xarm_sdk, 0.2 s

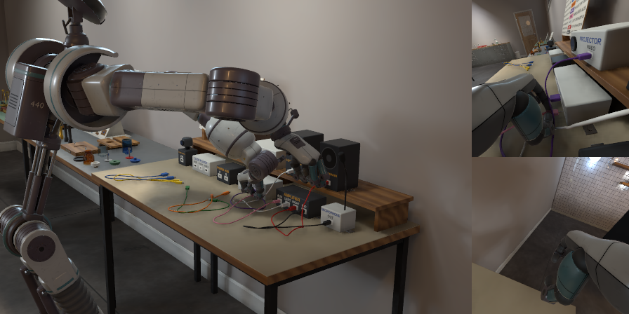R 578 -513 1037, 25 0 -97, -1 -100 0, 20, tips 24 30 133, 25 86 135, 9 54 93. L 772 13 820, 36 18 -91, 16 -98 -13, 0, tips 21 -44 133, 28 -70 137, 9 -56 78. Base. Camera -589 -1731 1571, 57 78 -26, 81 -59 0
right.set_servo_cartesian([578.0, -513.1, 1037.2, 179.9, -14.7, -0.5])
right.set_gripper_position(144)
right.move_thumb(24.0, 29.8, 133.4)
right.move_index(25.3, 86.5, 135.3)
right.move_middle(8.8, 54.3, 92.6)
left.set_servo_cartesian([771.9, 13.2, 819.8, -171.9, -22.6, 6.4])
left.set_gripper_position(0)
left.move_thumb(20.6, -44.4, 133.3)
left.move_index(27.5, -69.9, 137.3)
left.move_middle(8.7, -55.7, 78.3)
base.move(0.0, 0.0, 0.0)

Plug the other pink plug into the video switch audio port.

right.set_servo_cartesian([578.8, -513.1, 1036.7, 179.9, -14.7, -0.5])
right.move_thumb(23.9, 29.7, 133.4)
right.move_index(25.2, 86.4, 135.3)
right.move_middle(8.9, 54.2, 91.9)
left.set_servo_cartesian([773.8, 14.3, 818.8, -171.9, -22.6, 6.4])
left.move_thumb(27.9, -72.2, 116.4)
left.move_index(33.3, -40.9, 115.3)
left.move_middle(8.6, -55.7, 78.1)
